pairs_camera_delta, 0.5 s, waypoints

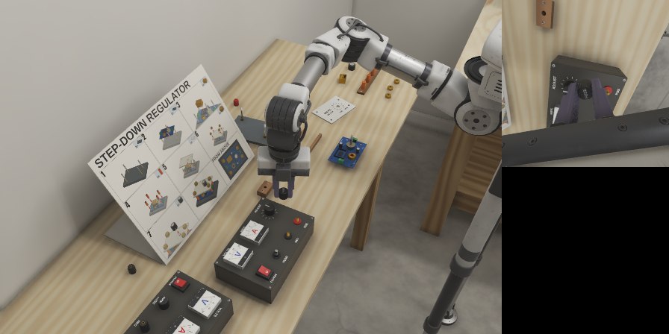R 75 57 1102, 4 72 69, 100 2 -8, 19. Base. Camera 930, -4 -72 -70

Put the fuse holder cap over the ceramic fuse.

position x=-18 y=+86 z=-80 rotation rx=+0.7 ry=+16.1 rz=+16.4 grip=-19 | base forward=+0 left=+0 turn_left=+0.0
